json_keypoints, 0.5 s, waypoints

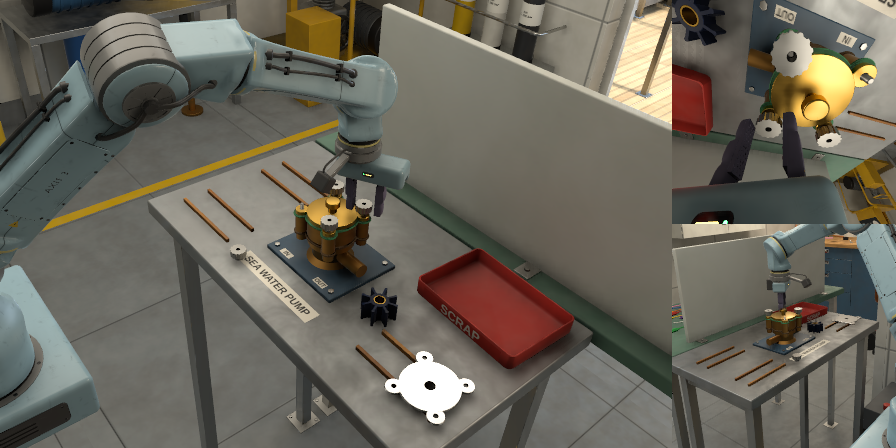R 609 -180 117, 0 0 -100, -50 87 0, 34. Base. Camera 31 -811 717, 52 61 -60, 78 -63 4
{"arm": {"points": [609.0, -180.0, 237.1, 622.6, -203.4, 117.1, 595.7, -156.4, 117.1]}, "base": [0.0, 0.0, 0.000]}

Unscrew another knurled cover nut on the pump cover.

{"arm": {"points": [625.5, -180.1, 237.5, 611.5, -202.8, 117.5, 640.3, -157.6, 117.5]}, "base": [0.1, 0.0, 0.000]}
